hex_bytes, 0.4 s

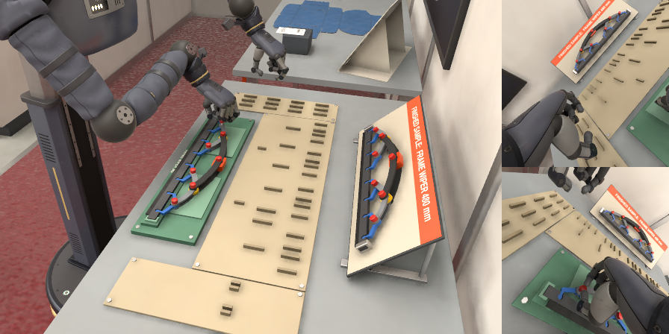R -72 624 1094, -3 100 -2, 97 2 -25, 3, tips 18 34 106, 18 57 108, 6 45 63, -10 43 57, -22 41 51. L 62 533 1201, 0 100 0, -86 0 51, 25, tips 16 -20 106, 16 -75 108, 7 -44 74, -10 -40 65, -21 -39 59. Camera 658, 1 58 81, 100 -2 0

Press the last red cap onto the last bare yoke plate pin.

7F67FB87E8317DB7F8FFF800800800800800800800800800800800800800800800800800800800800800BC8800800800800800800800800800800800800800800800
